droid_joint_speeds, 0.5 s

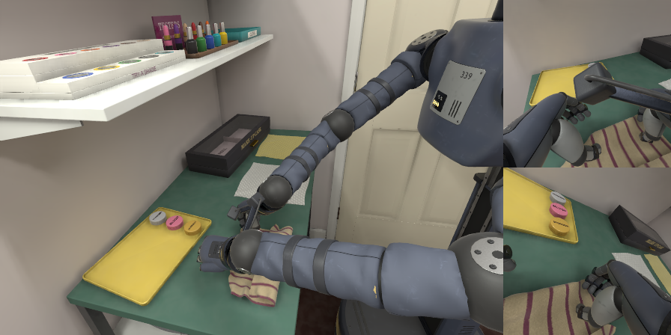R joints 57 -15 -74 43 16 -96 111, 592 49 475, 0 0 -100, 58 -81 0, 26, tips 15 26 124, 21 68 125, 4 67 125, -12 66 122, -28 69 109. L joints 63 42 -84 71 104 -29 7, 638 165 515, -12 -52 -85, -97 23 -1, 50, tips 15 -14 124, 21 -79 125, 4 -79 125, -13 -80 121, -28 -82 109. Torso joints 729. Base. Camera 524 623 1021, 8 -86 -50, -100 -6 -6

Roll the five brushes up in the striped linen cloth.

[-0.01, -0.03, 0.00, -0.01, -0.01, -0.01, 0.01, 0.85, 0.000, 0.008, 0.000, 0.000, -0.008, 0.000, 0.000, -0.010, 0.000, 0.000, -0.019, 0.001, 0.000, -0.018, 0.000, 0.00, 0.00, 0.00, 0.00, 0.00, 0.00, 0.00, 0.48, 0.000, 0.000, 0.000, 0.000, 0.000, 0.000, 0.000, 0.000, 0.000, 0.000, 0.000, 0.000, 0.000, 0.000, 0.000, 0.000, 0.000, 0.000, 0.000]
